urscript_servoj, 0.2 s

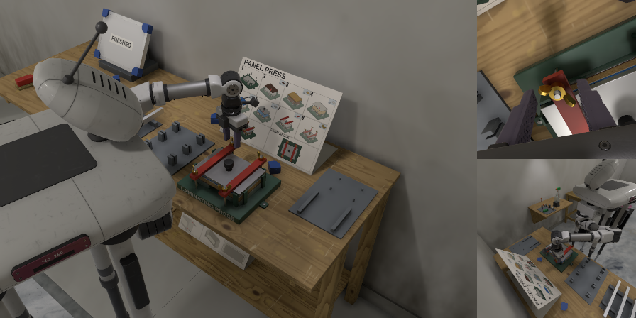R joints -83 111 80 108 67 93 -30, 650 192 103, 0 0 -100, 4 -100 0, 47. Torso joints 488. Base. Camera -38 -783 1029, 45 62 -65, 80 -59 -1
servoj([-1.4441, 1.9315, 1.3903, 1.8790, 1.1756, 1.6257, -0.5203])
rq_move(146)
set_torso([0.488])
set_base([0.000, 0.000, 0.0000])

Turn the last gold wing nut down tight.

servoj([-1.4436, 1.9162, 1.3839, 1.8834, 1.1860, 1.6348, -0.8000])
rq_move(157)
set_base([0.000, 0.000, 0.0001])
